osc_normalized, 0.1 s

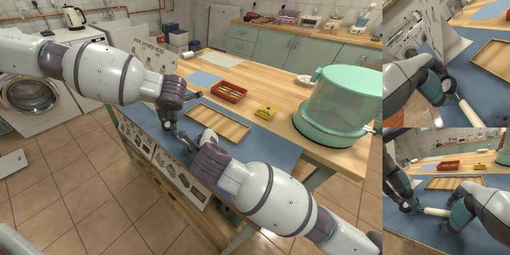R 610 192 19, 19 61 -77, 95 -30 0, 39, tips 23 17 153, 22 99 154, 9 54 93. L 648 325 49, 0 0 -100, -56 -83 0, 58, tips 20 -19 153, 33 -98 154, 9 -97 155. Base. Head 24 44. Camera 232 33 514, 65 29 -70, 40 -91 0

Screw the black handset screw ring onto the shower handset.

[0.002, 0.001, 0.000, 0.000, 0.000, 0.000, 0.34, 0.000, 0.000, 0.000, 0.000, 0.000, 0.000, 0.000, 0.000, 0.000, 0.000, 0.000, 0.000, 0.000, 0.000, 0.000, 0.26, 0.000, 0.000, 0.000, 0.000, 0.000, 0.000, 0.000, 0.000, 0.000, 0.000, 0.000, 0.000, 0.000, 0.000]
